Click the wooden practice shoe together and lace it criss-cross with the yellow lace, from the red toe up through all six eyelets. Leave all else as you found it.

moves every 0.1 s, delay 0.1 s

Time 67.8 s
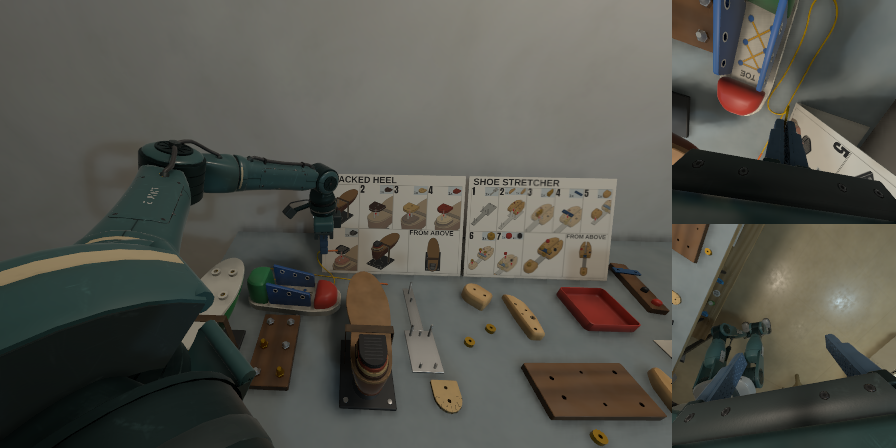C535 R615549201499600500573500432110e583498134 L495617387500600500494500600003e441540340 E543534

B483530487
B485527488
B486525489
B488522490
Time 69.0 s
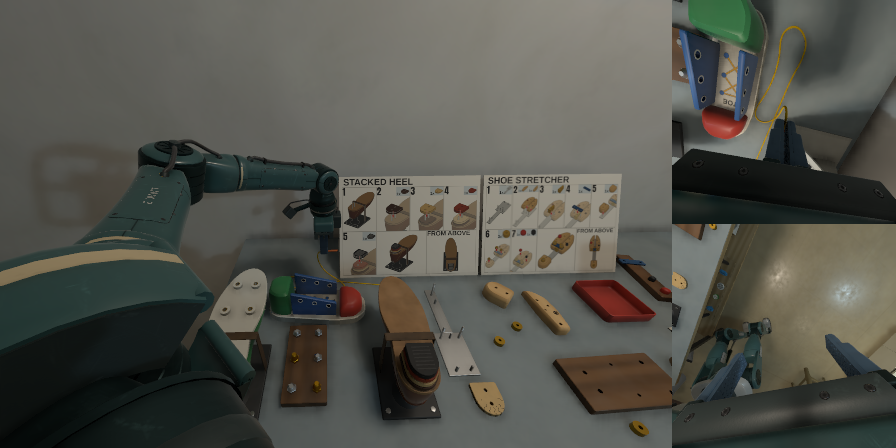C535 R615549201499600500573500432110e580498134 L495617387500600500494500600003e439541341 E543534

hold
L500501499500506500500
L501502498500515500500
L503504496500527500500
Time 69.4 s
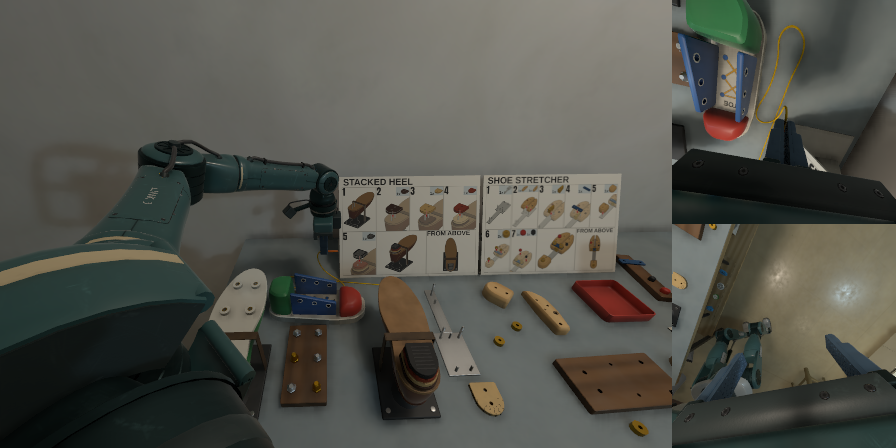C535 R615549201499600500573500432110e580498134 L495618387500600500501500600003e439541341 E543534

L504505494500538500500
L504506493500545500500
L504506493500549500500e500500501
L504507493500550500500e501499502
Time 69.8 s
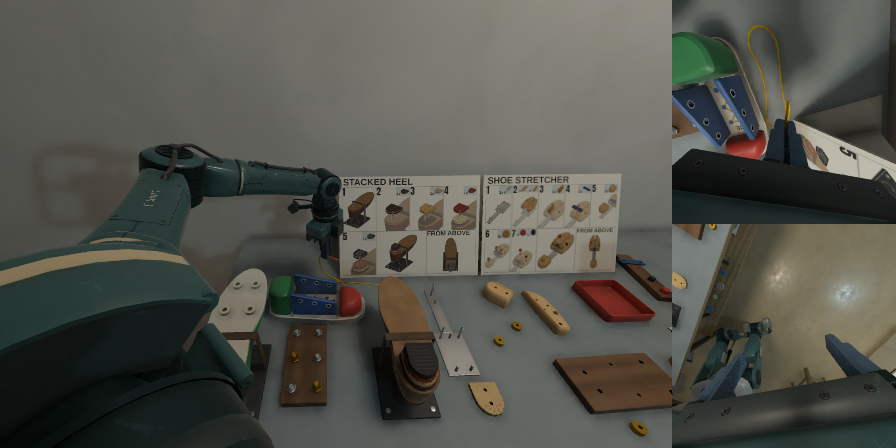C535 R615549201499600500573500432110e580498134 L497620385500600501556499583003e439542341 E543534

L505507493499550500500
L504507494499548500500
L503506494500543500500
L502504495500531500500
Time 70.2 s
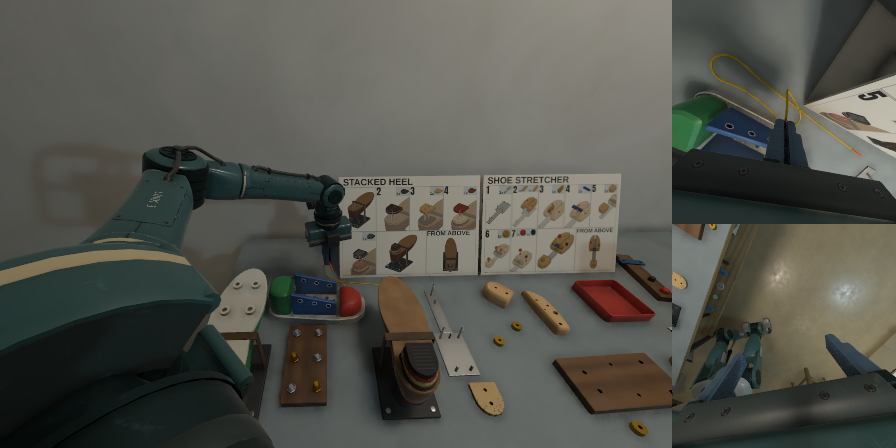C535 R615549201499600500573500432110e580498134 L498623382500600501597499524003e440543341 E543534

L502502497500520500500
L501501499500510500500
hold
hold
